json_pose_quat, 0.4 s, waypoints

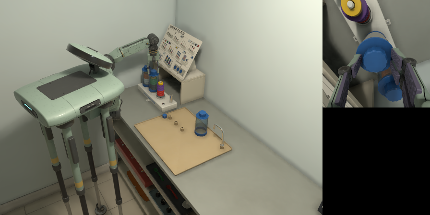R 737 143 217, 0 1 -100, -75 66 1, 57. Base. Camera -617 -1264 1243, 59 57 -57, 70 -72 0
{"arm": {"position": [0.737, 0.143, 0.217], "rotation": [0.000, 0.413, -0.911, -0.004], "gripper": 0.057}, "base": [0.000, 0.000, 0.000]}

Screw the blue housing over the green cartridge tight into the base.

{"arm": {"position": [0.737, 0.142, 0.217], "rotation": [0.003, 0.776, -0.630, -0.003]}}
